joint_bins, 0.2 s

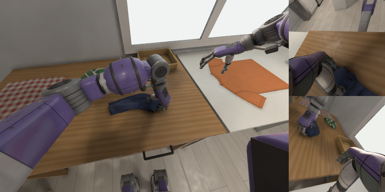R joints -24 133 6 65 7 57 80, 549 -410 932, 0 0 -100, 51 86 0, 90, tips 15 -6 124, 21 100 125, 4 99 125, -12 100 121. L joints 95 6 -79 88 74 -88 -47, 425 -84 827, 25 34 -91, 53 74 42, 50, tips 15 -14 124, 21 -79 125, 4 -79 125, -13 -80 122. Torso joints 389. Base. Head -6 54. Camera 172 -8 1259, 59 -6 -81, -10 -99 0

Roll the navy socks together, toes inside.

128 128 128 128 128 128 128 241 128 128 128 128 128 128 128 128 128 128 128 128 128 129 128 128 128 128 127 114 128 126 128 128 130 128 128 130 128 128 131 128 128 128 128 128 128 128
